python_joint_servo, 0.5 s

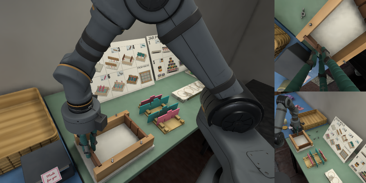R joints 40 -75 37 110 -10 39 -145, 473 105 62, 0 -1 -100, -17 -99 1, 16. Torso joints 727. Base. Camera 163 255 539, 52 -64 -57, -74 -67 8
arm.servo_j([0.695, -1.310, 0.647, 1.911, -0.182, 0.684, -2.530])
arm.gripper.move(0.016)
torso.move(0.727)
base.move(0.000, 0.000, 0.000)

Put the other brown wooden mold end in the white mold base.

arm.servo_j([0.700, -1.314, 0.660, 1.915, -0.174, 0.661, -2.526])
arm.gripper.move(0.030)
